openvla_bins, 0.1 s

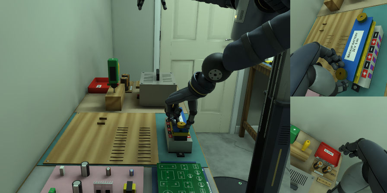R 34 -421 1104, 0 94 35, -100 -3 6, 96, tips 15 -12 123, 21 106 124, 4 106 125, -13 107 122, -28 104 102. L 112 82 725, 0 94 35, 72 25 -65, 28, tips 15 -25 124, 24 -67 126, 7 -69 125, -10 -40 66, -21 -39 59. Base. Camera 430, 1 -94 -35

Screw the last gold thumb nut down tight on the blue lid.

128 128 128 128 128 128 255 128 128 128 128 128 128 128 128 128 128 128 128 128 128 128 128 128 128 128 115 123 54 128 128 128 128 130 128 128 129 128 128 128 128 128 128 128 128 128 128
